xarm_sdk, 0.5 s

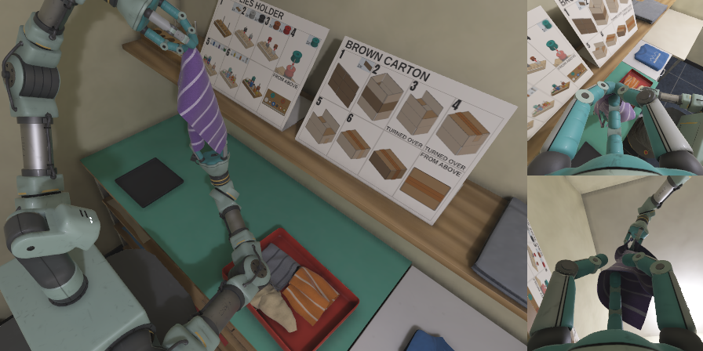R 499 183 452, 0 29 96, -74 -64 20, 26, tips 0 -21 147, 18 10 146, -18 11 147. L 453 158 716, 51 -67 -54, -52 -74 42, 0, tips 0 5 148, 6 -3 148, -8 -6 148. Base. Camera 47 -437 1043, 53 46 -71, 70 -71 6
right.set_servo_cartesian([498.9, 182.5, 451.7, 11.5, 12.6, 133.4])
right.set_gripper_position(153)
right.move_thumb(0.0, -21.0, 146.6)
right.move_index(18.1, 10.2, 146.4)
right.move_middle(-17.7, 10.5, 146.6)
left.set_servo_cartesian([452.7, 157.7, 716.3, 141.8, -46.6, -5.7])
left.set_gripper_position(0)
left.move_thumb(0.0, 4.8, 147.7)
left.move_index(6.2, -2.7, 148.0)
left.move_middle(-7.6, -6.4, 148.4)
base.move(0.0, 0.0, 0.0)

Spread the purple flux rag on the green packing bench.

right.set_servo_cartesian([495.5, 181.2, 466.1, 11.6, 12.6, 133.4])
right.set_gripper_position(151)
right.move_thumb(0.0, -20.5, 146.8)
right.move_index(18.7, 10.3, 146.4)
right.move_middle(-17.8, 10.7, 146.7)
left.set_servo_cartesian([452.6, 157.6, 716.4, 141.8, -46.6, -5.7])
left.set_gripper_position(256)
left.move_thumb(0.0, -24.2, 127.1)
left.move_index(-27.9, 16.1, 116.2)
left.move_middle(27.6, 15.8, 115.7)
